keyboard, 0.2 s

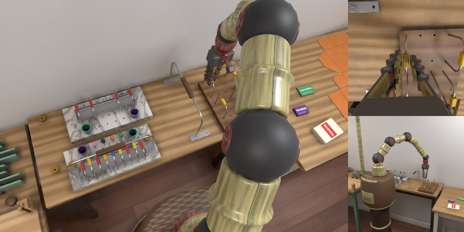R 256 910 656, 0 100 0, 91 0 41, 18. Base. Camera 1005, 9 89 45, 99 -10 0

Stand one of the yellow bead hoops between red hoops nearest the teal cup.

> f4 x18
